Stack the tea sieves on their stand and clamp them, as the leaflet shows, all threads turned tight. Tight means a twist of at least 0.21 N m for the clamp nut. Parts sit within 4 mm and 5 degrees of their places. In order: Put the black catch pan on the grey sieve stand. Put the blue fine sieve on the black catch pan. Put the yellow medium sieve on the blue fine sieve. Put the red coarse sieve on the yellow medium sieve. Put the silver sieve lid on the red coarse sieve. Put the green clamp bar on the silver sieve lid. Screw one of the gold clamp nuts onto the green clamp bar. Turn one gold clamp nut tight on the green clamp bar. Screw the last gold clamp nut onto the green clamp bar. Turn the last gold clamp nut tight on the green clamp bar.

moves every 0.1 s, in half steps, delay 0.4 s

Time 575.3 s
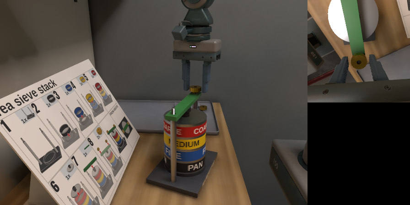C519 R531545408500600500406500534040e603447377

R500500500500434500500
hold
hold
R500500500498500501460
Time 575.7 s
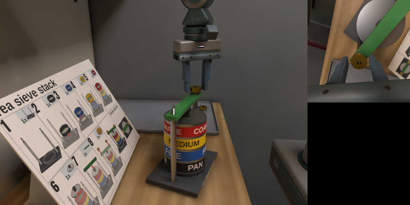C519 R531545408500600500410500456040e603447377

hold
hold
hold
R501500502500508500500
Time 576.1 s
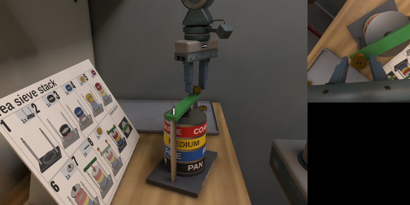C519 R531545408500600500421500439036e603447377

R501500502500546500500
R501500502500586500500
R501500502500606500500
R501500502500612500500
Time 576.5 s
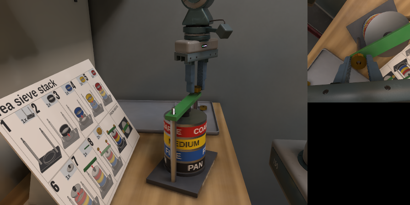C519 R531545408500600500420500440029e603447377

R501500502500612500500
R503500501500612500500
R503500501500612500500
R503500501499614498500
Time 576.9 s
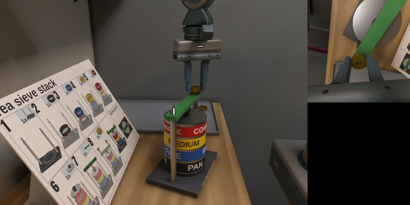C519 R531545408500600500400500505029e603447377

R503500501499614498500
R503500501499612498500
R503500501499612498500
R503500501499612498500
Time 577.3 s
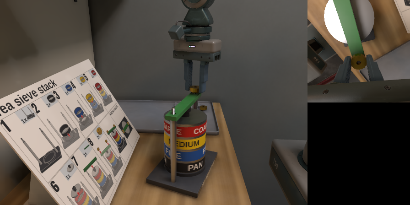C519 R531545408500600500434500575029e603447377

R503500501499612498500
R504500500499612498500
R504500500500614500500
R504500500500614500500
